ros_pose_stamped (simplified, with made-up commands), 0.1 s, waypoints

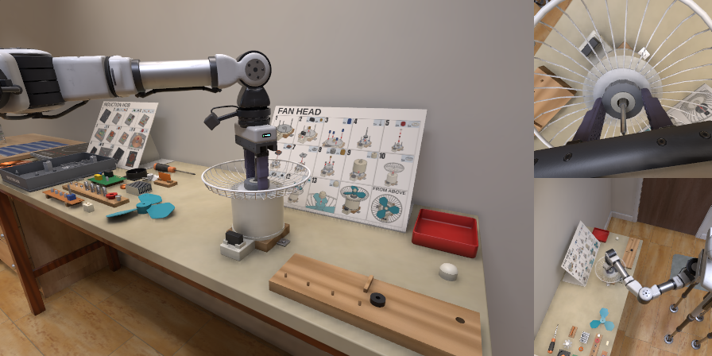R 798 24 937, 2 0 -100, 51 86 1, 50. Base. Camera 314 -320 1140, 79 52 -32, 54 -84 -3
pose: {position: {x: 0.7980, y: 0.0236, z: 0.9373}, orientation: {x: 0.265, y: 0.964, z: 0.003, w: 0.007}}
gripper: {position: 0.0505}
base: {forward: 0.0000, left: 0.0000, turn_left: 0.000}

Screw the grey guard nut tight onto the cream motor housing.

pose: {position: {x: 0.7971, y: 0.0236, z: 0.9423}, orientation: {x: 0.261, y: 0.965, z: 0.003, w: 0.002}}
gripper: {position: 0.0407}
base: {forward: -0.0003, left: 0.0004, turn_left: -0.001}
